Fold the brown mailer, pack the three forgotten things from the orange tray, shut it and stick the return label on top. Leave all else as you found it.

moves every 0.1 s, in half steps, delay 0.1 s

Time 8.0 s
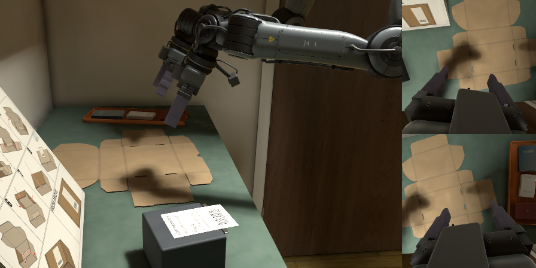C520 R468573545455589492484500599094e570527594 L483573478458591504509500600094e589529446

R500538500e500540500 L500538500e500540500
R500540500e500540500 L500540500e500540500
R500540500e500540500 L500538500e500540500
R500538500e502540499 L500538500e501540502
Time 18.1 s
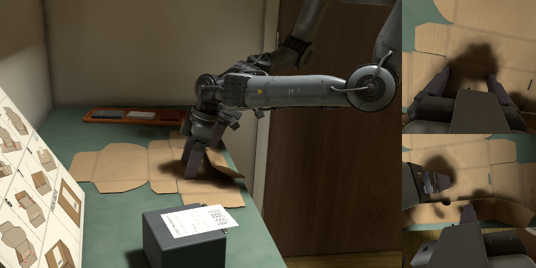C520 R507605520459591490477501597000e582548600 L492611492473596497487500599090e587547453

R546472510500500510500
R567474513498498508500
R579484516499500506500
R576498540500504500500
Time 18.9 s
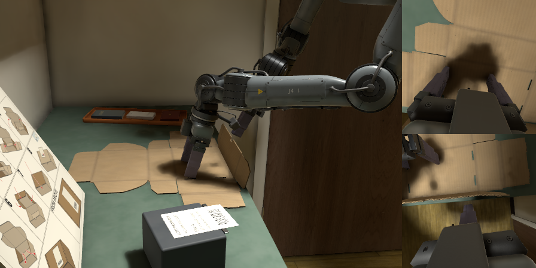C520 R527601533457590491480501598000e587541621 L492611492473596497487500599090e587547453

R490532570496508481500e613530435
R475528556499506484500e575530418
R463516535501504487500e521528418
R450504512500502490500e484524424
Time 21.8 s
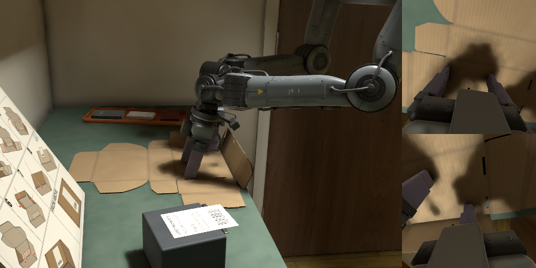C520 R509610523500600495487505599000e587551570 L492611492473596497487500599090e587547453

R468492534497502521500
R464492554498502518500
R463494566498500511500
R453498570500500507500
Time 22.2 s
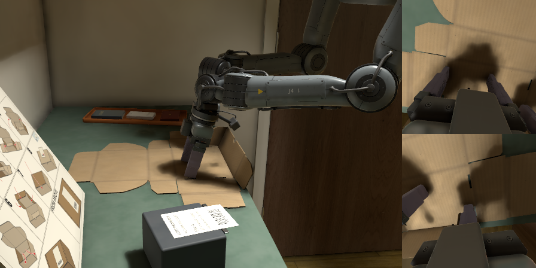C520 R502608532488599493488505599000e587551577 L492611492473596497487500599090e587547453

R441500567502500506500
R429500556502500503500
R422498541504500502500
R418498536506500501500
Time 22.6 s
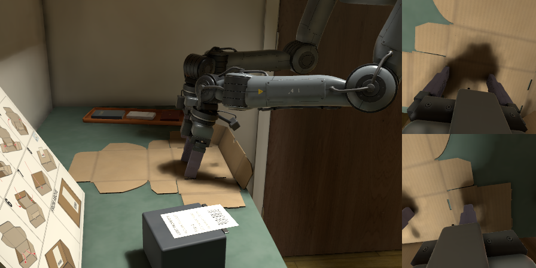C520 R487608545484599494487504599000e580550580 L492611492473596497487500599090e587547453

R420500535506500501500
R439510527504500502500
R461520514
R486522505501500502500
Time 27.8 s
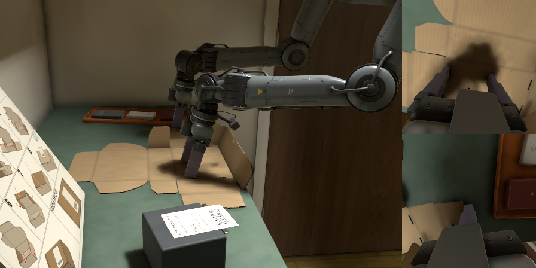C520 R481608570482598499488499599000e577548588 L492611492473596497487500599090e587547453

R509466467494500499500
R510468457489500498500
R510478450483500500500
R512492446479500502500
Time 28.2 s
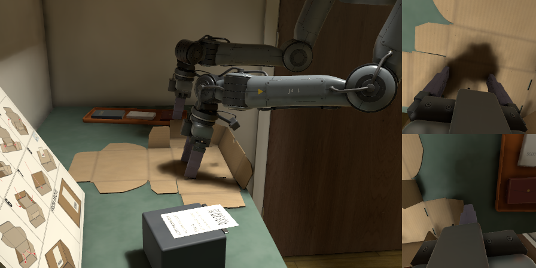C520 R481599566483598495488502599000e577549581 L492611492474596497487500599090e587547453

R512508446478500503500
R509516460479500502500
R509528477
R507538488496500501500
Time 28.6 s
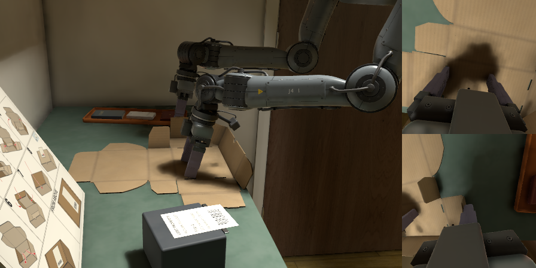C520 R482600556482596481487516598000e579549572 L492611492473596497487500599090e587547453

R506544498
R508554497
R508560494
R507544496
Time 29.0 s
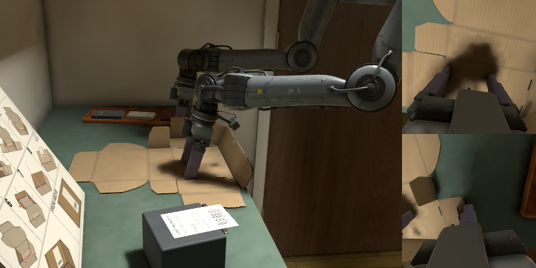C520 R483608555482596480487518597000e580549574 L492611492473596497487500599090e587547453

R501510502
R505504494
R506502491
R505500494
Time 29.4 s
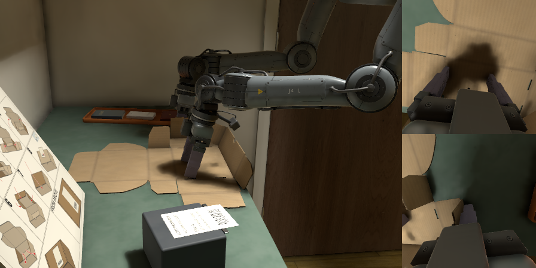C520 R483611555481596480487517598000e579550577 L492611492473596497487500599090e587547453

R505494494499502503500
R506488491
R507482486499500503500
R508478483497500507519
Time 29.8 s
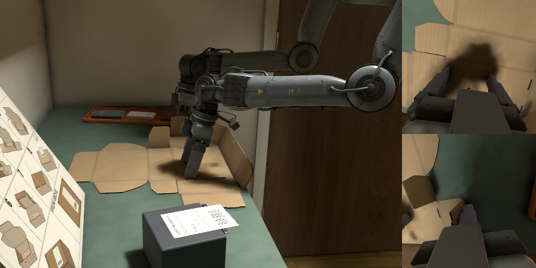C520 R483609554480596481488517598000e581550577 L492611492473596497487500599090e587547453

R508468480494502516500e531508503
R509458477488504525536e547510509
R510460469483506528500e560510510
R511466463481508530540
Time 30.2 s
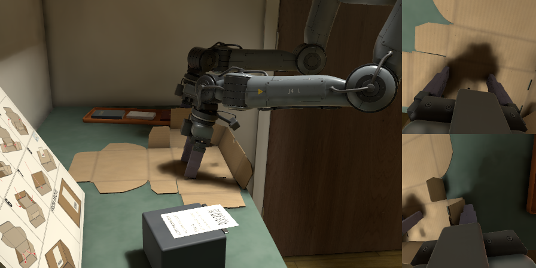C520 R483600551466591477488520597000e587551578 L492611492473596497487500599090e587547453

R513476452480506528540
R515488447481506522540
R514502459488502511538
R511512480494500502500
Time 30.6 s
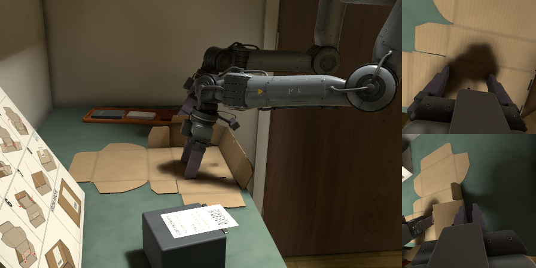C520 R485594543447579469488530595026e600553582 L492611492473596497487500599090e587547453

hold
hold
hold
hold
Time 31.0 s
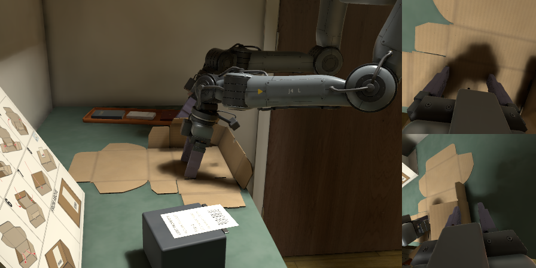C520 R485594541447578466488532594042e601553581 L492611492474596497487500599090e587547453

R503488512515498494500
R503458522527496489500
R500428522531496489500
R500416517531498489500
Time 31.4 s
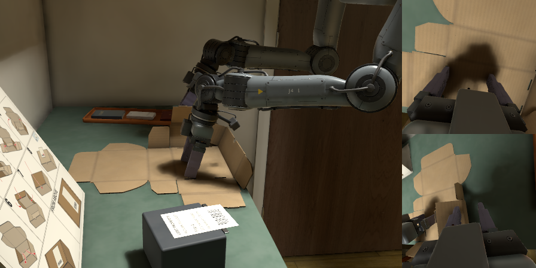C520 R485588544451583475487522597042e598553581 L492611492473596497487500599090e587547453

R502420499530500487500
R506436477526500485505 L513520501501500497486
R510470447519498482500 L509492499
R516506421512498482506 L508458497501500497460
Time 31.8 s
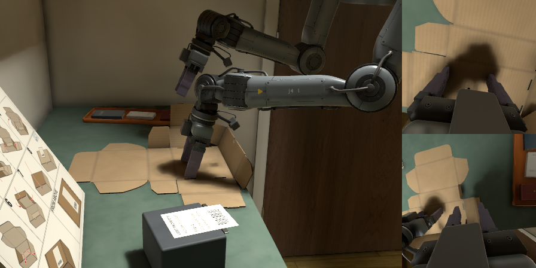C520 R485572541460591492487503599042e586551580 L492611492474597497487500599090e587547453

R521542420506500484500 L510424486499500503460
R520564433504500488506 L523416473499500506460
R523576441502500489500 L546430461501500504460
R524580447500500490500 L566448458499500503462
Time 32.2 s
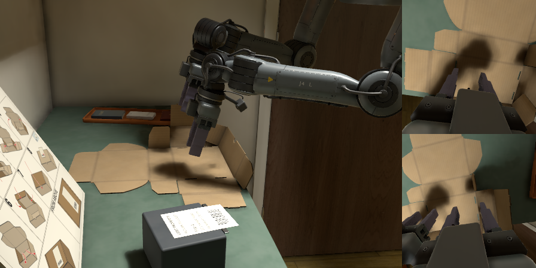C520 R489583525470595497487499599050e578549577 L497595488472596497487500599050e592549453

R516588463498500494500 L582472457498500504500
R506594484 L591492460498500504460
R502588496 L597502465499500503472
R500574500 L596504466499498503478
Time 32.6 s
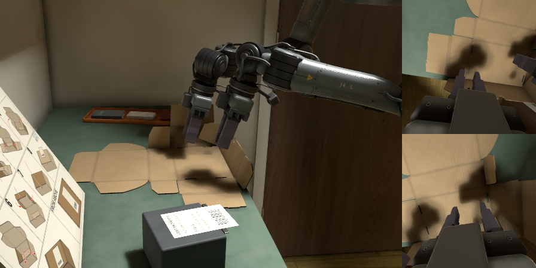C520 R492602518474597497487500599050e575548578 L515590479469595496488500599014e611552448

R500546500 L593510466499498503500
R502522499 L587522468499500503500
R503512501500500500500 L562550477503500501500
R504512502 L531574486508500497500e526486470
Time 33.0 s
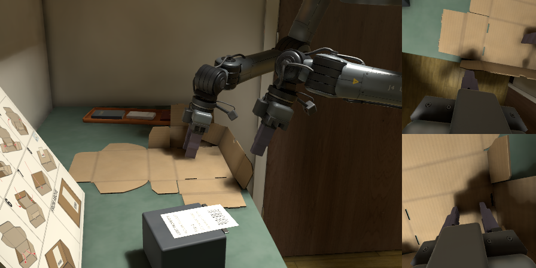C520 R492611518474597497487500599050e573548579 L535593472467594496487500599000e631548435

R506518501 L500574493508500494500e503502508
R509524503 L480560492505500494500e488514532
L463534491504502495500e474522551
L455510487503502493500e464522561
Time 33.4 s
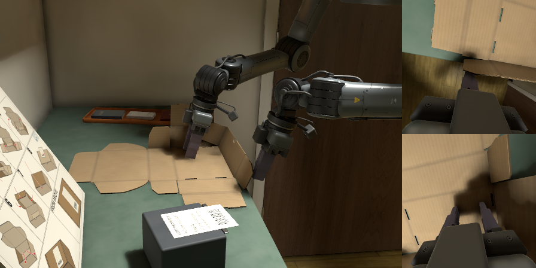C520 R492611518473596496487500599050e573548580 L533608470470595501487495599000e633548434

L453500488502500492500
L451500492502500492500
L450500498500500493500
L450500508500500493500
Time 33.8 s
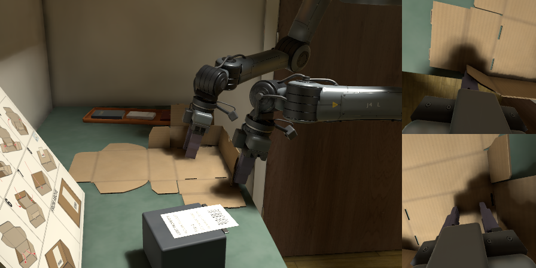C520 R492611518473596496487500599050e573548580 L522608468476597503487494599000e623552447

L454498517500500493500
L459498528500500493500
L467500537500500493500
L475502546500500493500
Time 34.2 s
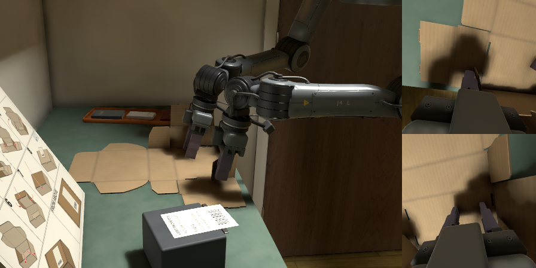C520 R492611518474596497487500599050e574548580 L511608473481598503487495599000e610552453

L489504551502500492500
L499506552502500489500
L512508550503502486500
L519506545502502484500
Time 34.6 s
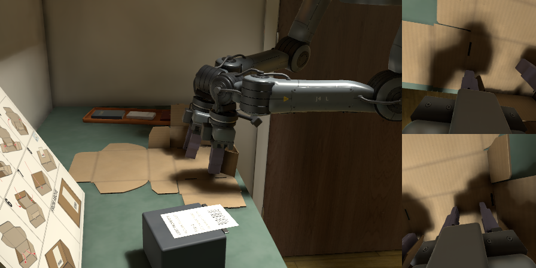C520 R492611518474596497487500599050e574548580 L509609484489599504487495599000e602551458

L526506535502500484500
L525504526501500487500
L517504515502500492500
L509502506501500497500
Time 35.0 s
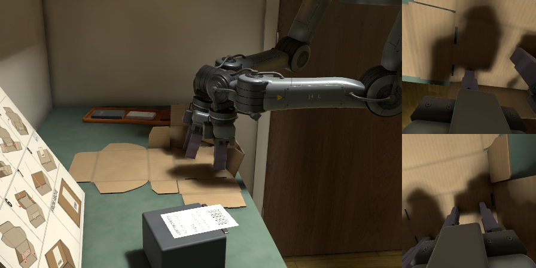C520 R492611518474596497487500599050e574548580 L513610491499600505487495599000e600550465

hold
hold
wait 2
L506502498
hold
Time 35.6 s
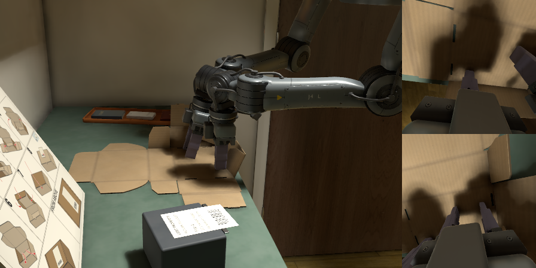C520 R492611518474596497487500599050e574548580 L513610491499600505487495599000e600550466

L506502498
hold
hold
L489496473498500511500
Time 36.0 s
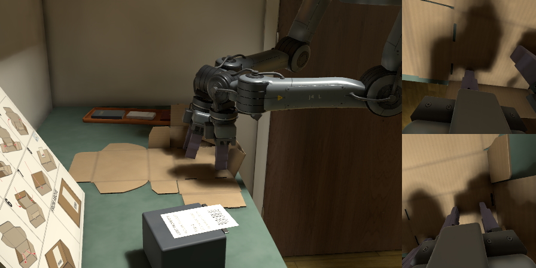C520 R492611518474596497487500599050e574548580 L514610491499600505487495599000e600551466

L476490446497498524500
L485486421497498521500
L506486416498500516500
L542486437499500513500
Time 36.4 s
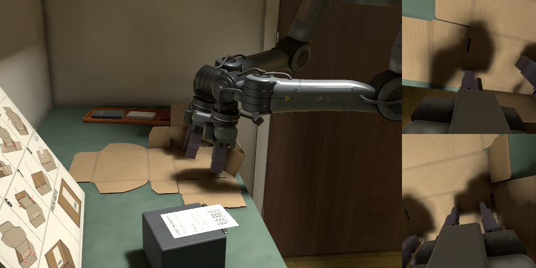C520 R492611518474596497487500599050e574548580 L510608481487599503487495599000e604552458

L577484464499500513500
L596484492498498511500
L599484510498498511500
L579484534498500511500
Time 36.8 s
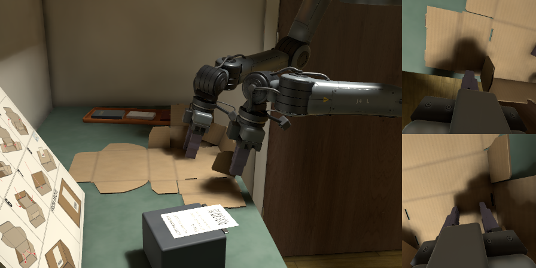C520 R492611518474596497487500599050e573548580 L524604472477597502487495599000e623552452

L552488552500500510500
L514492556500500507500
L486496551501500504500
L468500531
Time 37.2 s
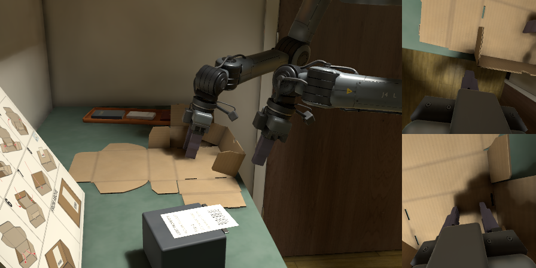C520 R492611518473596497487500599050e573548580 L535601482470595501487495599000e628548434

L468502510500500500500
L471500500
L476500497
L488500496
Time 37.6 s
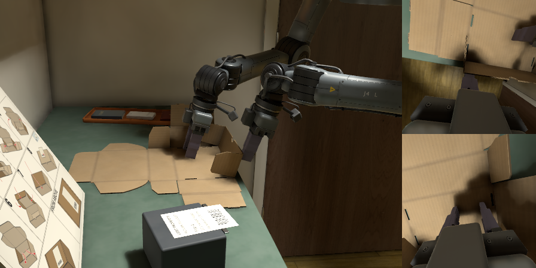C520 R492611518474596497487500599050e573548580 L527601486469595501487495599000e621550437

L498500497
hold
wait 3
L502500499
hold
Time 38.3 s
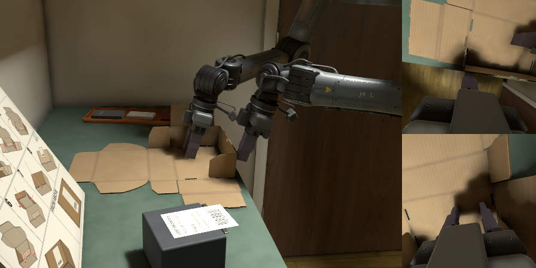C520 R492611518473596497487500599050e573548580 L525601485469595501487495599000e620550439

hold
L502502499
hold
hold
L527500486501500497500
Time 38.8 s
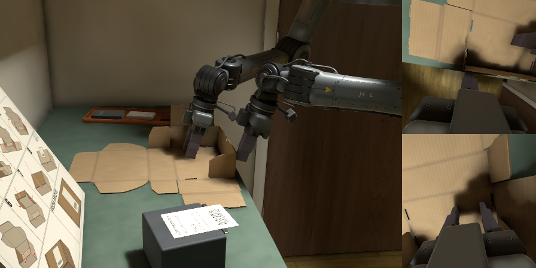C520 R492611518473596497487500599050e573548580 L525601485469595501487495599000e620550439

L546500471
L531504445499500496500
L494506424499500496500
L454510432500500493500
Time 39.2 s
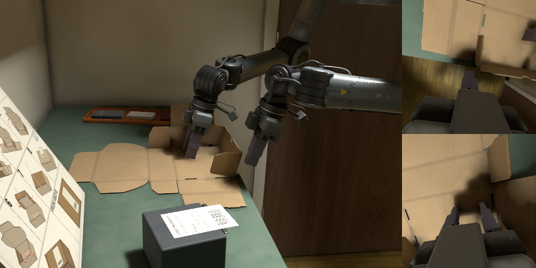C520 R492611518473596497487500599050e573548580 L530601476471596501487495599000e628550440

L424514452497500492500e425514546
L406512462496500493500e398508521
L404510459497500495500e395498509
L408510464498500494500
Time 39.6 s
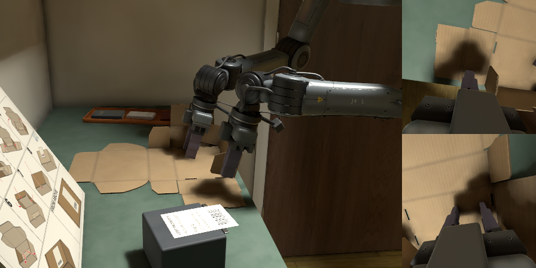C520 R492611518474596497487500599050e574548580 L513604465476597500487497599000e616552450

L408512464498500494500
L406512462498498494500
L412512463497500495500
L429518473497500495500
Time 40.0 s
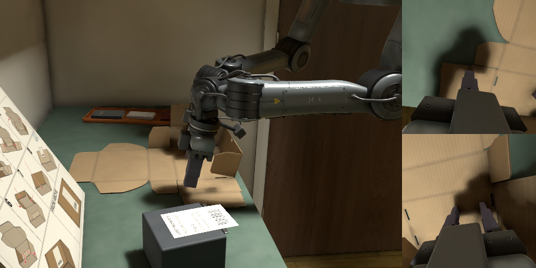C520 R492611518474596497487500599050e574548580 L491606457481598499486498599000e593549450

L453526484
L478524496
L497518502
L501510509
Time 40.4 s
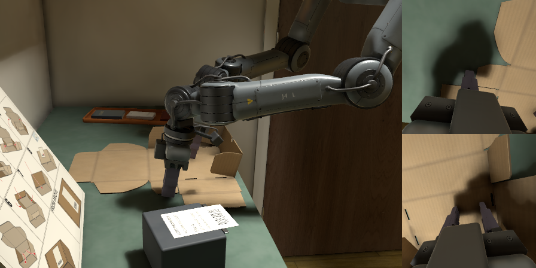C520 R492611518474596497487500599050e574548580 L482611454483598498486500599000e579543447

L502504513
L501502516
L503500515
L502488513
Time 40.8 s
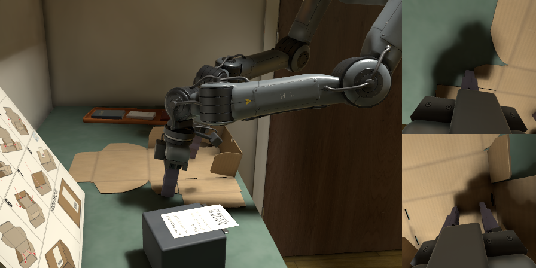C520 R492611518474596497487500599050e574548580 L481612456483598497486500599000e578542447

L503476515
L502468518
L501464523
L500462532
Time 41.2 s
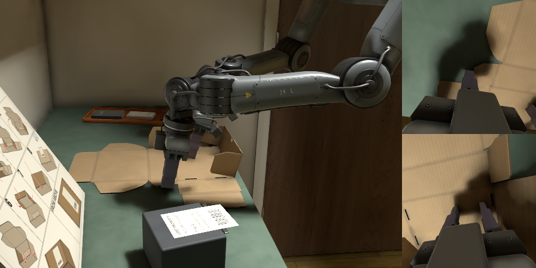C520 R492611518474596497487500599050e574548580 L481606458483598497486501599000e579543449

L499462542
L497474553
L497490560
L498504562
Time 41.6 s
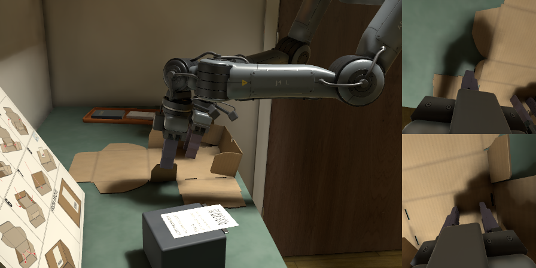C520 R492611518474596497487500599050e574548580 L480598467483598497486500599000e578543453

R509524503 L498512557
L497522553
L497528548
L499534537
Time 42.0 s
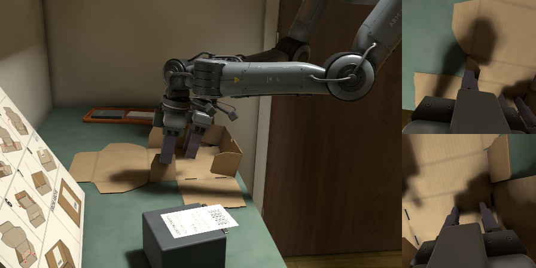C520 R492611518474596497487500599050e574548580 L478601479483598498486500599000e575541457

L501536526
L503534515
L501530509
L503520505
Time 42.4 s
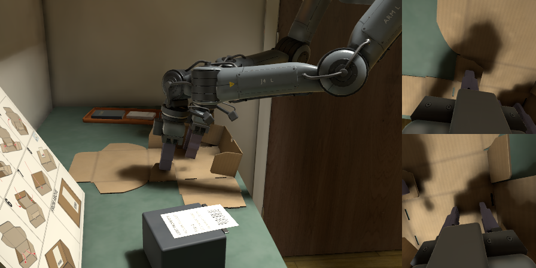C520 R492611518474596497487500599050e574548580 L478608484482598498486500599000e572540458

hold
hold
L506468498500500500540
L504432495501500497540
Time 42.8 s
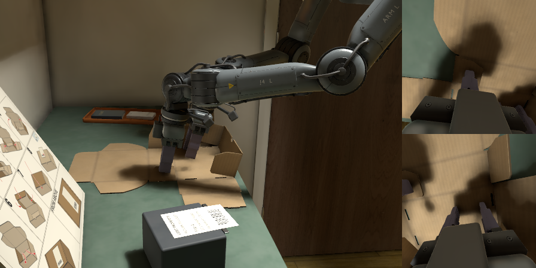C520 R492611518474596497487500599050e574548580 L478609484483598498486500599000e571539458

L496412483502500489540
L488414472502500482540
L485442460501500477539
L489482452501500477500
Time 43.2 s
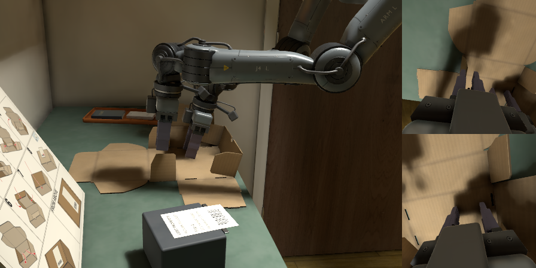C520 R492611518474596497487500599050e574548580 L476591480491600499486500599025e569538462

L496520466
L501544487499500496497
L504554499
L502552499500500500500
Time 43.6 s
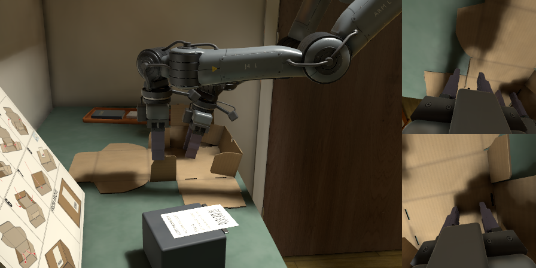C520 R492611518474596497487500599050e574548580 L474596475500600500487500599042e562533461

L504546499
L504534499500500500497
L504518499
L503506498500500500497
